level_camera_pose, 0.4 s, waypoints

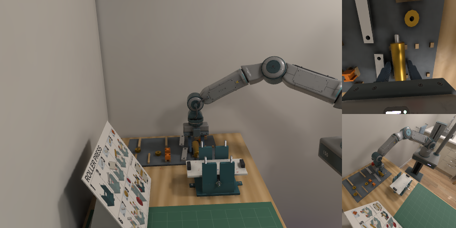R 85 726 1466, 0 100 -1, 100 0 3, 42. Base. Camera 753, -1 35 94, 100 4 0
R521681616500600499600500503042 B500500500

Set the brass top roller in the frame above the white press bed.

R521681616500600498600500503020
